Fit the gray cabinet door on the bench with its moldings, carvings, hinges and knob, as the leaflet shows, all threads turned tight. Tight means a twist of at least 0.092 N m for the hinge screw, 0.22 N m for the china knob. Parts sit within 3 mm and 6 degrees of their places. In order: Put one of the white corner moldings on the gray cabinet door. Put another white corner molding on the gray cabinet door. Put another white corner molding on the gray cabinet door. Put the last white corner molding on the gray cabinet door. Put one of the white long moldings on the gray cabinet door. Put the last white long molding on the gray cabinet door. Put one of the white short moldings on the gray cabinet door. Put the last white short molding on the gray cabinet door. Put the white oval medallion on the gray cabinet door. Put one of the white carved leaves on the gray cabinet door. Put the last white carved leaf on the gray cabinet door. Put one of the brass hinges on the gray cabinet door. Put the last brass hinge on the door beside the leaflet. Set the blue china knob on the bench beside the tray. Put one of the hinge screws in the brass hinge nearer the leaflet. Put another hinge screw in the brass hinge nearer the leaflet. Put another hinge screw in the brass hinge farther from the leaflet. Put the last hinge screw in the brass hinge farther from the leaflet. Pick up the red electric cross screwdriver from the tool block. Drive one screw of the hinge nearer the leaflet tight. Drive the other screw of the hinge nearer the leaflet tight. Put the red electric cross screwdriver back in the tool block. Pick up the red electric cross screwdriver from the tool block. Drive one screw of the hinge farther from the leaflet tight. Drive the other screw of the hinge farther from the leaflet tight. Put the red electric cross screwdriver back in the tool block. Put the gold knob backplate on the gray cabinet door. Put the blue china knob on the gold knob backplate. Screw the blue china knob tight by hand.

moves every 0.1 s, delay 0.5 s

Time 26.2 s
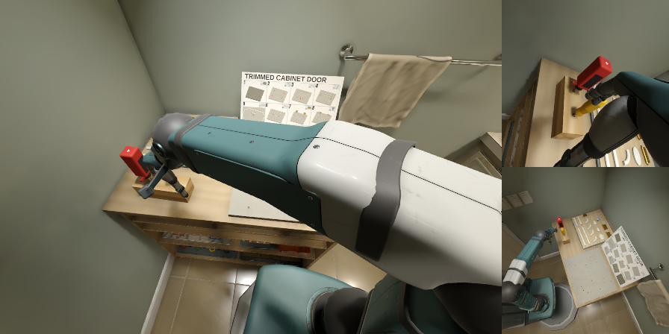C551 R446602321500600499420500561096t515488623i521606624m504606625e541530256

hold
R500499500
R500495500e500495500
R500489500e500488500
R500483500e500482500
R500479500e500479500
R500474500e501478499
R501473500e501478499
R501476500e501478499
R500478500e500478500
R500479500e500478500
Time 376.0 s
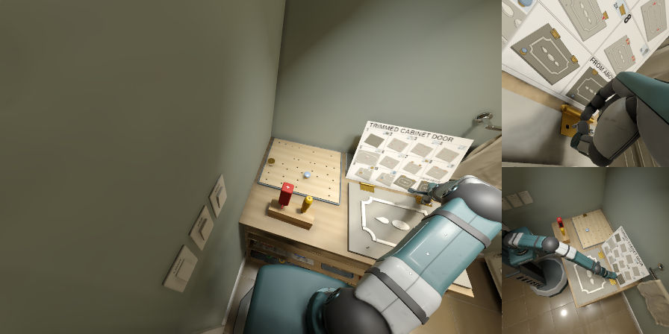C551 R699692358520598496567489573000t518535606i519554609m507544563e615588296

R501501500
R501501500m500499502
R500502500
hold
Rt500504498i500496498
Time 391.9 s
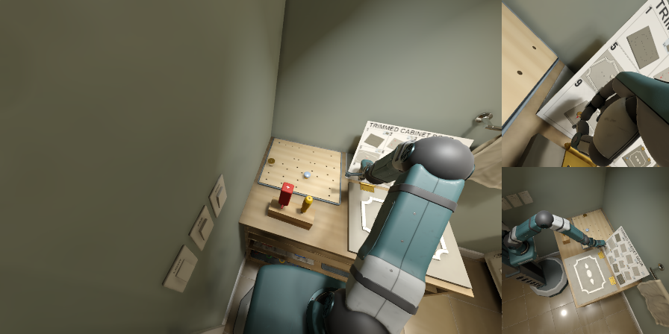C551 R636685386518598511544482588000t518535606i519554609m507544565e588568309

R503511497
R501508499
R500504500
hold
hold
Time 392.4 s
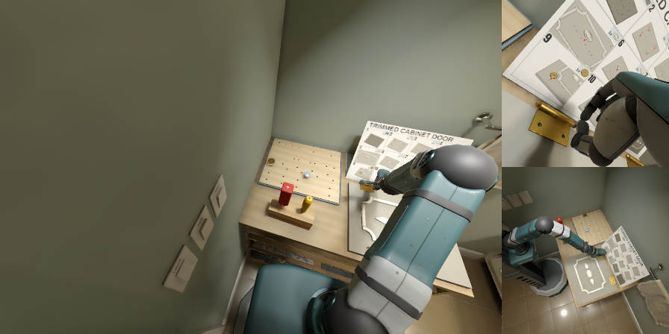C551 R649689375519598508553483583000t518535606i519554609m507545566e595570305

R500502500498497498500
R500504501497495495500
R499505501496493494500
R499504501496493494500
hold
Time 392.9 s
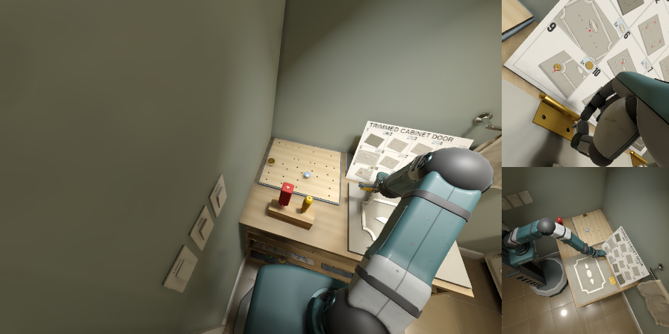C551 R650692374519598509553482583000t518535606i519554609m507545566e596571306

R500501500
hold
hold
R500499500502504503500
R501499499504508507500
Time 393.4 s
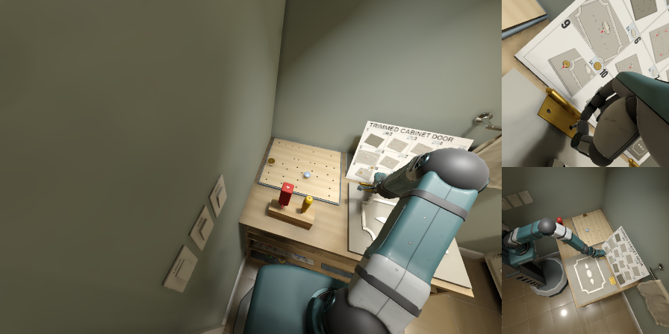C551 R650693374526596506543483588000t518535606i519554609m507545566e596573307

R502499498505510509500
R502500499504509508500
R501500500502506505500
R500500500501502502500
hold
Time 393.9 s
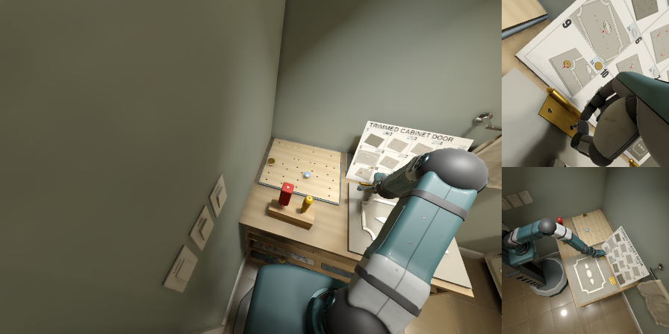C551 R649693374524597506546483587000t518535606i519554609m507545566e596573307

R500501500
hold
R500502500
hold
hold
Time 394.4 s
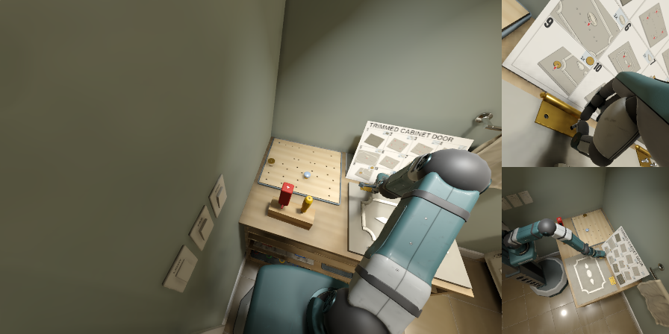C551 R650694374516598509557484581000t518535606i519554609m507545566e597573306

R500501500
hold
hold
hold
hold
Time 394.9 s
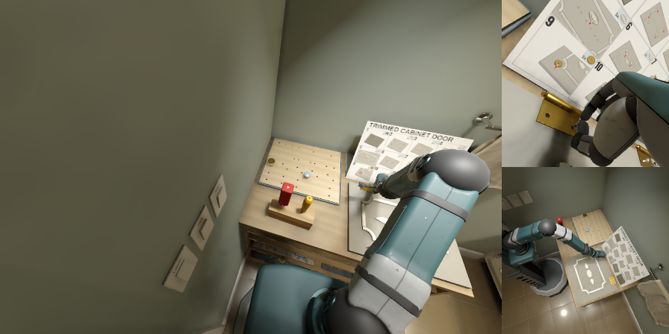C551 R650694374516598509557483581000t518535606i519554609m507545566e597573306

R500501500
hold
R500501500
R500502500
R500503500
Rt501503499i500497498
Rm500500499
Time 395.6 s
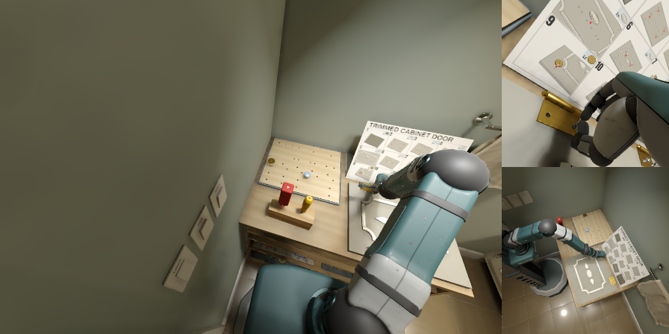C551 R650695374516598509557484581000t518535606i519554609m507545566e597574307

Rt501504498i500496497
Ri501495497m500500498
Rt501506498i501494497
R500500500i501494497m500500498
R500499500
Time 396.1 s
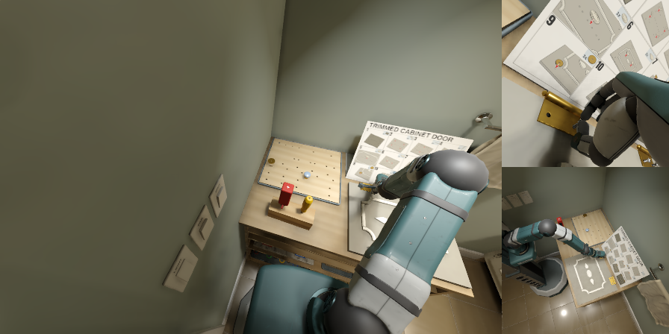C551 R650695374516598509557483581000t518535606i519554608m507545566e598574307

R500499500501503503500t501505498i501495497
R501499500501505505500t501503499i501497498
R501499499501506506500t501502499m500500501
R500500499501506506500m500500502
R500500499501504504500
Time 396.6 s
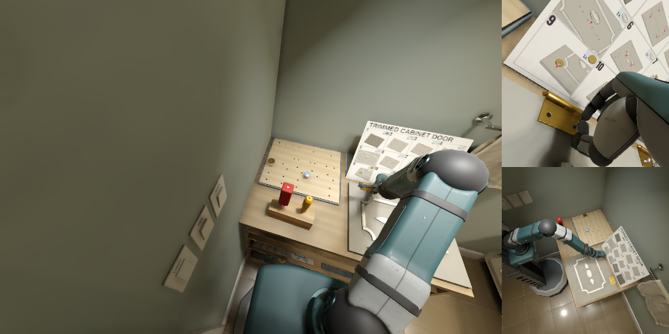C551 R650695374516598509557484581000t518535606i519554608m507545563e597574307

Rm500500502
hold
hold
R501500501498501502500
R501500501496501505500
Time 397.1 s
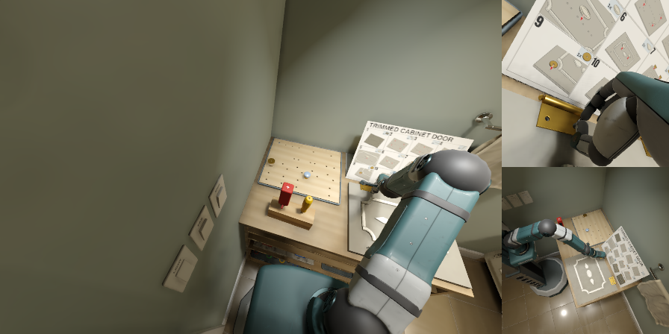C551 R649695374507599510565488575000t518535607i519554608m507545564e598573306

R501500500495501506500
R501500500495501505500
R500499500497501503500
R500500500
hold
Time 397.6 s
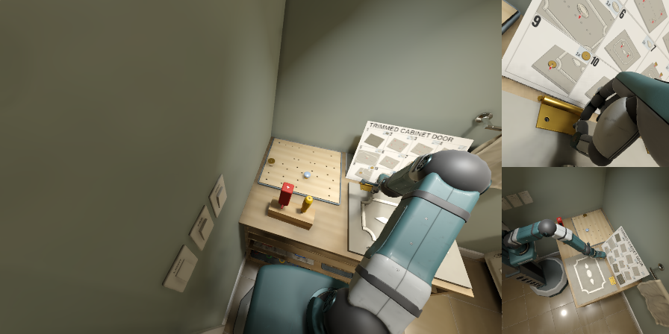C551 R650695374505600508566490575000t518535607i519554608m507545566e598573306

hold
R500501500
hold
R500501500
R500501500
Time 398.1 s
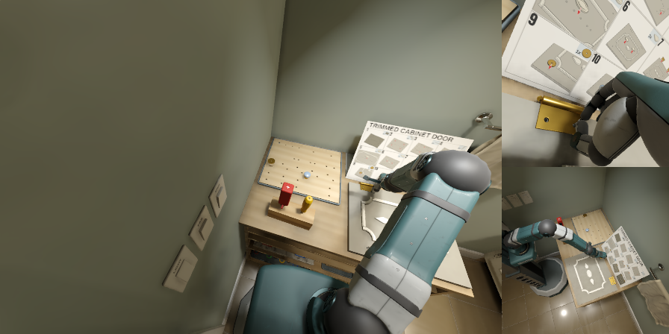C551 R650695374499600503567498574000t518535607i519554608m507545566e598574306

R500501500
Rt500504498i500497499
hold
hold
hold
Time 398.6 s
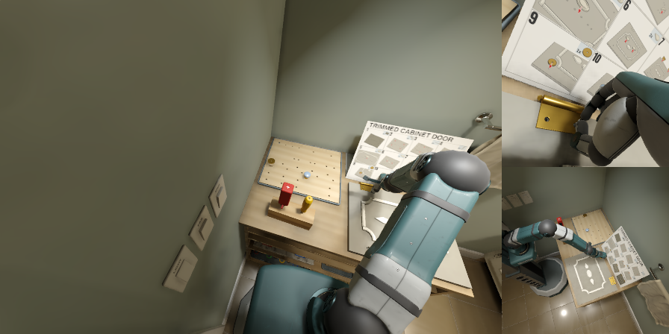C551 R650695374499600503567498574000t518535607i519554608m507545566e598574306

R500501500
hold
hold
hold
Rt500502499i500499499
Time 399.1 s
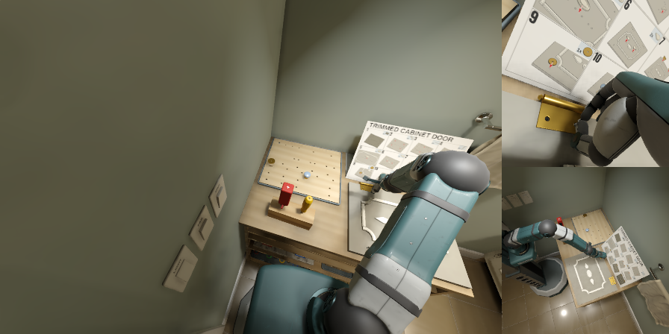C551 R650695374499600503567498574000t518535607i519553608m507545566e598574306

Rt500501500i500499500
Rt500498500i500502500
Rt500495501i499505500
Rt500492501i499510500m500500502
R500499500t500497500
Rm500500502
Rm500500505
Rm500500505
Rm500499505
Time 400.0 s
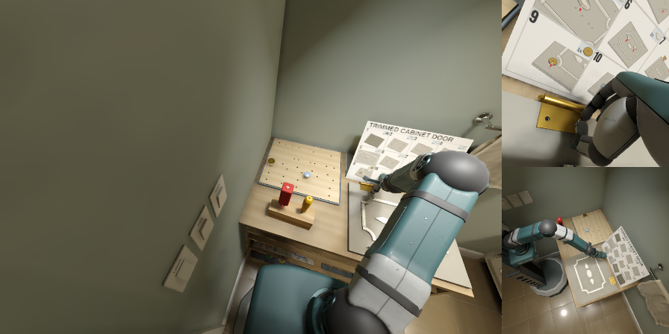C551 R650695374499600503567498574002t518533607i519555608m507545566e598574307

R500499500
R500497500t499501500
R500493500
R500490500
R500487499
